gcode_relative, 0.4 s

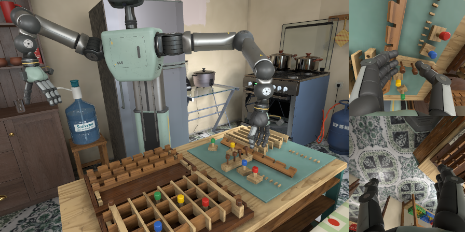R 484 -268 350, 0 0 -100, 0 100 0, 126, tips 0 -75 145, 23 74 147, 0 74 147, -23 74 147. L 317 636 111, 10 -9 -99, 82 -56 13, 37, tips 0 28 145, 23 -27 147, 0 -27 147, -23 -27 147. Base. Camera 1210 512 542, -92 -24 -32, -23 97 -6

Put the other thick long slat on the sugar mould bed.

T2 G91 G1 X-14.5 Y37.5 Z-12.1 A0.3 B-1.5 C-8.7 S37.3
